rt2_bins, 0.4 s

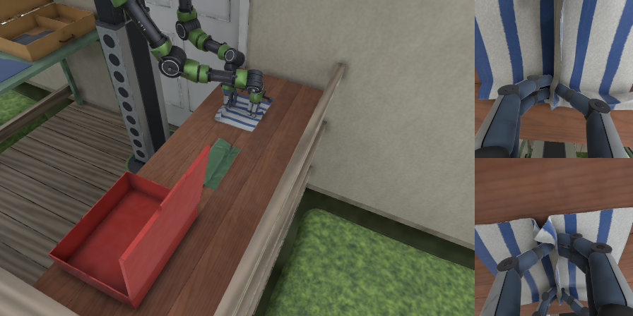R 553 23 14, -5 -3 -100, -3 -100 3, 3, tips 0 -9 141, 12 12 143, -12 10 144. L 423 28 14, 7 3 -100, -3 -100 -3, 2, tips 0 8 140, 12 -10 143, -12 -11 143. Base. Camera 948 -1111 973, -26 63 -73, 91 42 4

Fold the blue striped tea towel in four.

0 128 129 135 128 128 128 255 128 131 128 128 125 128 128 126 128 128 129 135 129 128 128 255 128 125 128 128 131 128 128 131 128 128 128 128
